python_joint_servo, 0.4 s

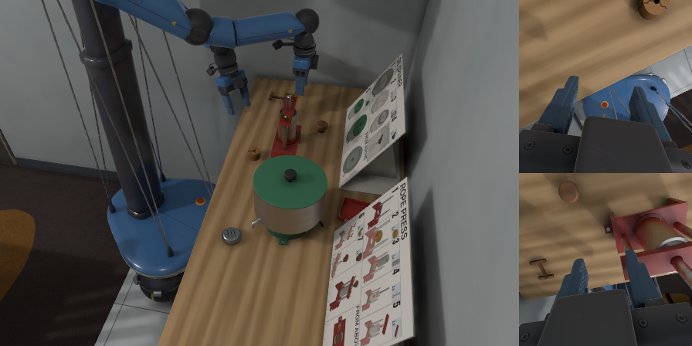R joints -45 47 46 0 -92 28, 524 213 224, 0 0 -100, 29 -96 0, 48. L joints -16 -31 119 0 -67 -1, 319 150 104, 33 -10 -94, -28 -96 0, 64. Torso joints 830. Base. Camera 1048 -929 1083, -36 61 -71, 86 51 0
right.servo_j([-0.780, 0.818, 0.799, -0.004, -1.614, 0.485])
right.gripper.move(0.048)
left.servo_j([-0.273, -0.539, 2.073, 0.006, -1.176, -0.017])
left.gripper.move(0.064)
torso.move(0.830)
base.move(0.000, 0.000, 0.000)

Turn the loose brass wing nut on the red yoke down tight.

right.servo_j([-0.760, 0.688, 1.041, -0.006, -1.722, 0.390])
left.servo_j([-0.277, -0.540, 2.074, 0.004, -1.176, -0.013])
